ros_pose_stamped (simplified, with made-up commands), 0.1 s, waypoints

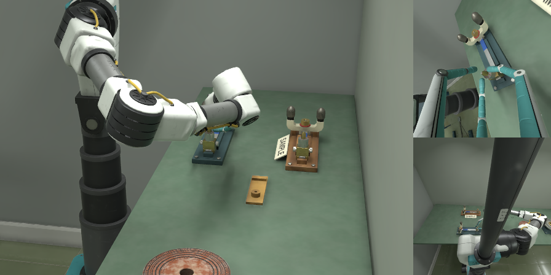R 331 -23 103, -24 71 -67, 20 -64 -75, 28, tips 0 -20 200, 18 10 199, -17 10 199. Base. Camera 448 -1691 795, -7 91 -40, 100 7 -1
pose: {position: {x: 0.3314, y: -0.0233, z: 0.1029}, orientation: {x: -0.901, y: -0.142, z: 0.072, w: 0.403}}
gripper: {position: 0.0276}
thumb: {thumb_x: 0.0000, thumb_y: -0.0204, thumb_z: 0.1998}
index: {index_x: 0.0176, index_y: 0.0101, index_z: 0.1995}
middle: {middle_x: -0.0174, middle_y: 0.0099, middle_z: 0.1995}
base: {forward: 0.0000, left: 0.0000, turn_left: 0.000}

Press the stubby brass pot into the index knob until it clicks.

pose: {position: {x: 0.3331, y: -0.0232, z: 0.1027}, orientation: {x: -0.952, y: -0.150, z: 0.048, w: 0.261}}
gripper: {position: 0.0268}
thumb: {thumb_x: 0.0000, thumb_y: -0.0194, thumb_z: 0.1988}
index: {index_x: 0.0181, index_y: 0.0093, index_z: 0.1994}
middle: {middle_x: -0.0176, middle_y: 0.0099, middle_z: 0.1995}
base: {forward: 0.0000, left: 0.0007, turn_left: 0.000}
